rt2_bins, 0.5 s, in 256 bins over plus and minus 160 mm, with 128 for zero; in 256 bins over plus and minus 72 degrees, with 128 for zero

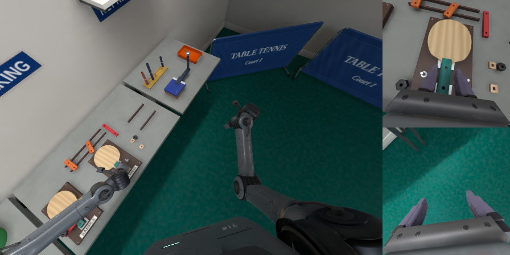R 473 -355 95, 17 9 -98, 37 -93 -2, 94. L 373 397 70, 45 44 -78, 71 -71 0, 41. Base. Camera 214 -13 865, 35 -9 -93, -24 -97 0

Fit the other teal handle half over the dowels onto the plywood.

0 128 128 128 128 128 128 0 119 120 129 128 128 128 253 128 128 128
